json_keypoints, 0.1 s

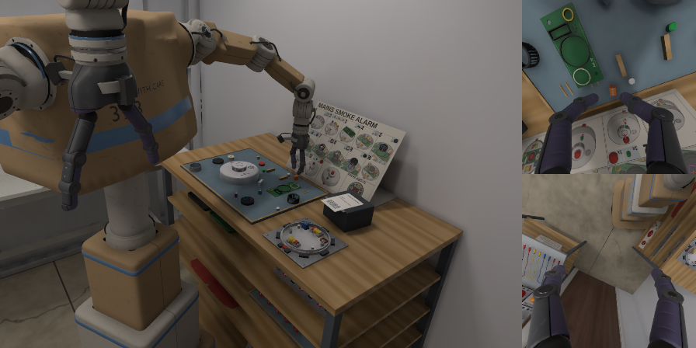R 291 -286 464, 0 0 -100, 0 100 0, 126, tips 0 -74 146, 0 74 147. L 218 652 62, -1 0 -100, -69 73 0, 31, tips 0 24 146, 0 -24 147. Base. Camera 657 -623 707, -37 81 -45, 90 44 5
{"right": {"points": [291.0, -286.4, 584.3, 290.6, -359.4, 464.3, 290.9, -213.3, 464.4], "thumb": [0.0, -74.4, 146.1], "index": [0.0, 73.7, 146.7]}, "left": {"points": [218.5, 652.6, 182.4, 200.1, 670.9, 62.5, 235.4, 633.6, 62.3], "thumb": [0.0, 24.4, 146.0], "index": [0.0, -23.5, 146.5]}, "base": [0.0, 0.0, 0.000]}

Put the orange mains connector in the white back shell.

{"right": {"points": [291.2, -286.6, 584.1, 290.8, -359.6, 464.1, 291.1, -213.5, 464.2], "index": [0.0, 73.6, 146.8]}, "left": {"points": [214.1, 659.5, 172.4, 195.3, 677.7, 52.5, 232.4, 641.7, 52.4], "index": [0.0, -23.5, 147.1]}, "base": [0.0, 0.1, 0.000]}
